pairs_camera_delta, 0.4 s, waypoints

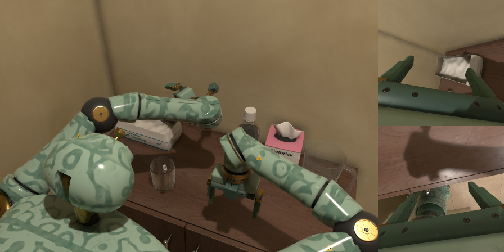R 116 210 876, 2 78 63, 91 24 -33, 110. L -38 -81 1098, -43 -21 88, 44 80 40, 110. Camera 835, -2 -78 -63

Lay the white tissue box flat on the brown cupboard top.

done
